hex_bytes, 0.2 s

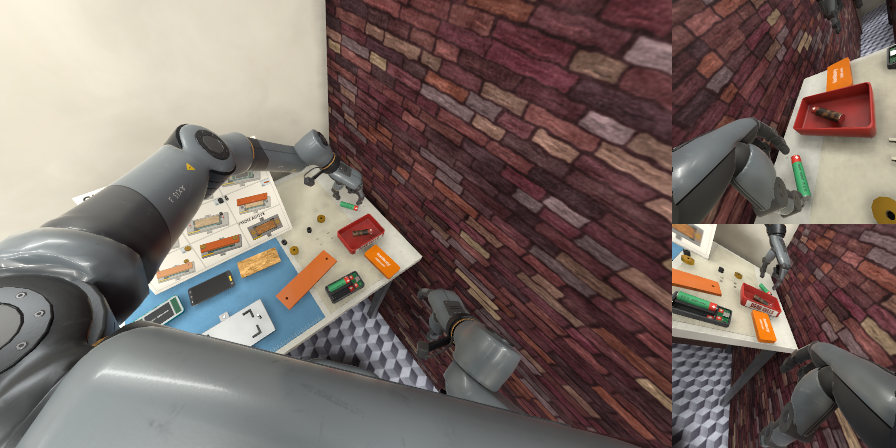R 225 629 157, 0 100 1, 6 -1 100, 53, tips 16 -1 124, 28 93 125, 6 44 75, -13 40 67. L 42 634 533, 2 100 8, -99 1 17, 35, tips 17 -12 124, 27 -81 125, 6 -44 75, -13 -40 67. Base. Head 12 56. Camera 1506, 0 83 56, 100 0 0

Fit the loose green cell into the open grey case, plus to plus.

8008008008008008007468008008008008008008008008008008008007FC807804800800800A3E800800800800800800800800800800800800800800800800800
